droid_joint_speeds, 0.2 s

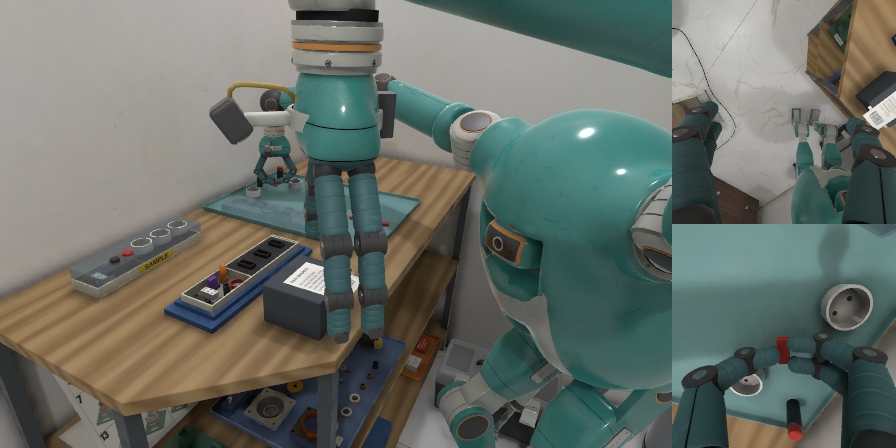R joints 95 100 -80 63 108 -80 1, 477 -645 32, 0 -1 -100, 96 -29 0, 6, tips 0 -12 130, 12 11 130, -12 11 130. L joints 156 75 -102 83 -59 103 -51, 522 263 288, 0 0 -100, 0 -100 0, 126, tips 0 75 145, 12 -74 147, -12 -74 147. Torso joints 355. Base. Camera 593 555 462, -22 -88 -42, -97 23 3

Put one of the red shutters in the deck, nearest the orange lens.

[0.15, -0.03, 0.14, 0.52, -0.20, -0.10, 1.01, 1.00, 0.000, 0.006, -0.006, 0.000, -0.010, -0.004, 0.000, -0.007, -0.004, 0.00, 0.00, 0.00, 0.00, 0.00, 0.00, 0.00, 0.00, 0.000, 0.000, 0.000, 0.000, 0.000, 0.000, 0.000, 0.000, 0.000, 0.000, 0.000, 0.000, 0.00]
